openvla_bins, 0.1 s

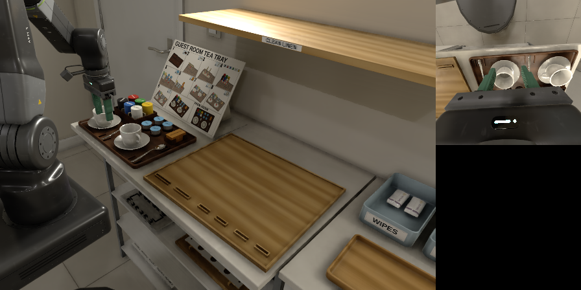R -364 -101 1011, -3 85 52, -72 -38 58, 56. Base. Camera 1459, 4 -85 -52

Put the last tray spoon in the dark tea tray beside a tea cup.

109 123 129 128 128 128 152 128 128 128
